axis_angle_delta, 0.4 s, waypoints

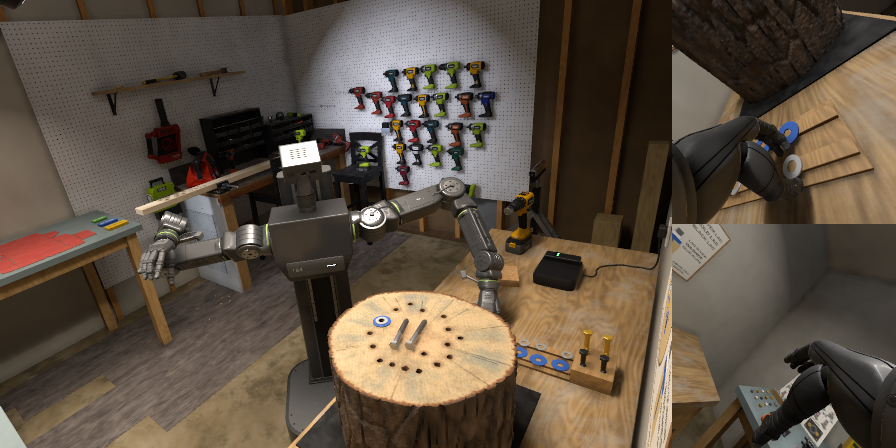R 420 -369 1100, 64 0 -77, 77 0 64, 81, tips 13 -10 103, 18 89 104, 3 90 105, -11 90 102, -24 88 86. L 328 498 730, 0 0 -100, -92 39 0, 37, tips 13 -15 104, 20 -64 105, 5 -64 105, -8 -34 55, -18 -33 50. Base. Camera 1349 65 1566, -92 2 -38, 7 99 -12

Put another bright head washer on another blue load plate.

right position: 0.0 0.0 0.0; rotation: 0.20 0.82 -0.54 0.6; thumb: 0.0 0.0 0.0
left position: 0.0 0.0 -0.8; rotation: 0.05 0.26 -0.96 0.5; thumb: 0.0 -0.2 0.0; index: 0.0 0.1 0.0; middle: 0.0 0.1 0.0; little: 0.0 0.0 -0.1
base: 0.0 0.0 -0.1
